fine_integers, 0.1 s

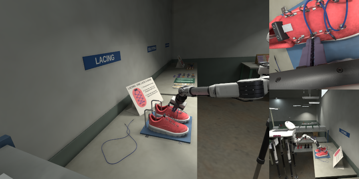R 796 27 114, 36 -34 -87, -91 9 -41, 4. Base. Camera 659 1025 639, 40 -86 -32, -92 -39 -9
79608,2717,11375,-19268,22755,-7831,365,0,0,0

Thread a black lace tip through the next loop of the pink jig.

79484,3765,10435,-20425,22461,-8687,0,-5,-1,0
